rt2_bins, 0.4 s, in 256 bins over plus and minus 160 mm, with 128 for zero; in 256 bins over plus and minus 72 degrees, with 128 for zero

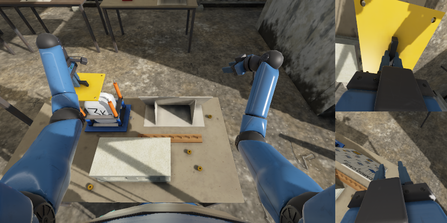R 737 -309 414, 67 34 -66, 59 -78 20, 38. L 668 460 371, 9 4 -99, 100 0 9, 14. Base. Head 0 54. Camera 104 1 910, 58 0 -81, 0 -100 0

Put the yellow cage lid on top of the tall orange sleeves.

0 128 128 128 128 128 128 152 121 126 105 125 135 128 255 128 128 128 128 128
